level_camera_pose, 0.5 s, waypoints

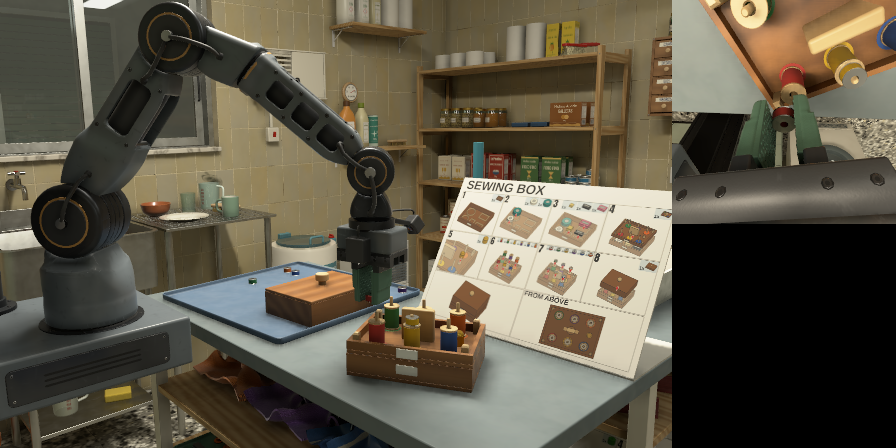R 50 257 864, 0 100 0, 81 1 -59, 20. Base. Camera 381, 0 17 99, 100 2 0
R513564466500600500581501441020 B500500500

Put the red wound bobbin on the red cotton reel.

R514566464500600500581500441017
